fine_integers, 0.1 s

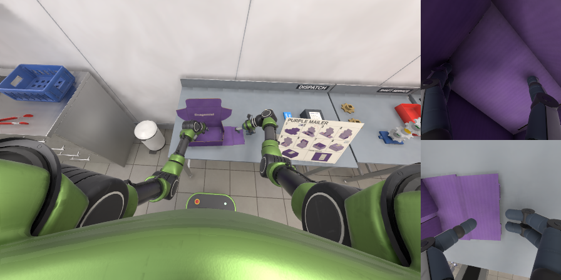R 600 -195 37, 7 17 -98, 11 -98 -17, 44, tips 0 -31 130, 12 30 131, -12 30 131. L 569 111 17, 7 9 -99, 70 -71 -1, 126, tips 0 75 145, 12 -74 146, -12 -74 146. Base. Camera 94 3 916, 44 3 -90, 7 -100 0
60007,-19517,3720,-29636,-1490,-1249,4444,0,-3123,12987,1151,3047,13082,-1152,3016,13065,56885,11101,1676,-28520,-11745,-1491,12610,0,7521,14541,1152,-7425,14606,-1151,-7424,14649,0,0,0

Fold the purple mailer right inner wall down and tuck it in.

60091,-19528,3640,-29679,-1457,-1258,4488,0,-3117,12994,1152,2992,13103,-1151,2999,13065,56673,11187,771,-28568,-11683,-1513,11731,0,6926,14818,1151,-7541,14588,-1151,-5532,15175,2,-2,-2
